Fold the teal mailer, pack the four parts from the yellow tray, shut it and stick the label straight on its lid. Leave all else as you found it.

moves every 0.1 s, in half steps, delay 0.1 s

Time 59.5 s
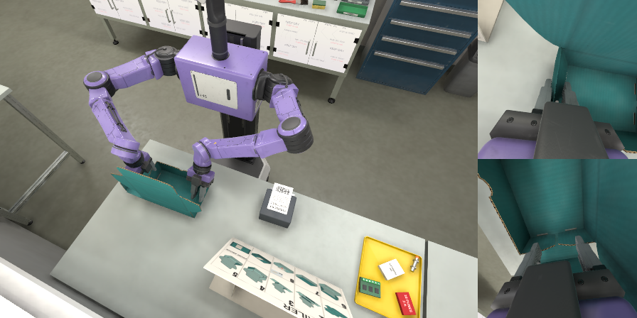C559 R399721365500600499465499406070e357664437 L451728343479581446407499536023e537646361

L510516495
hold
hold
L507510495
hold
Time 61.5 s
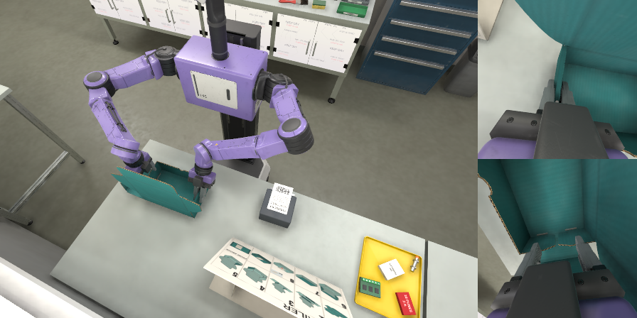C559 R399721365500600499465499406070e357664437 L452730343479582446406499535015e537647361

L504540496501500499505
L504544496
L504546496
L504544496
L504540496
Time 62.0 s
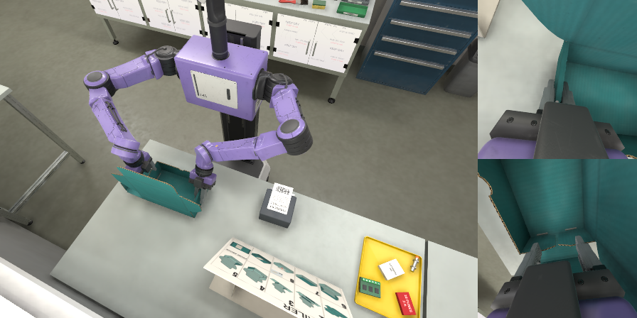C559 R399721365500600499465499406070e357664437 L452733343479582446406500535015e536648360

L502538494497500500500
R500516500
L501532493490502505505
L499530492488502505500
L499528492486502504500
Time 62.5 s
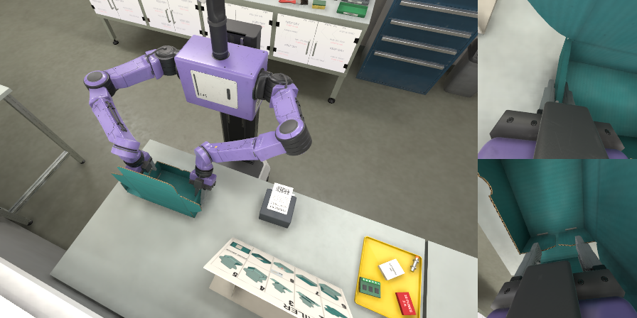C559 R399721365500600499465499406069e357664437 L453734343480582447406500534014e536648360

L499528492486502504500
hold
hold
hold
hold
R499498499 L500520494494502500490
